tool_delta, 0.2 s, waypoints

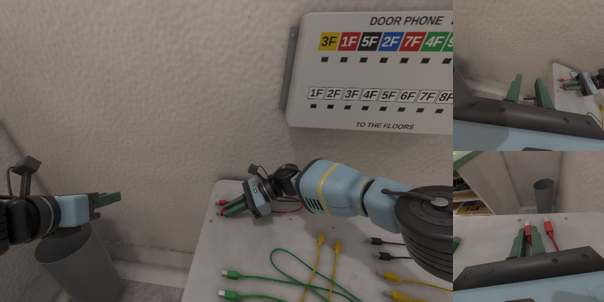R 3 451 400, -86 50 -10, -12 0 99, 12. L -269 311 314, 22 52 82, 97 -21 -13, 28. Base. Head 2 31. Camera 1206, 0 51 86, 100 0 0

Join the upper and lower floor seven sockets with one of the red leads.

R499500502500500500488 L500500501500500499500 B500500500
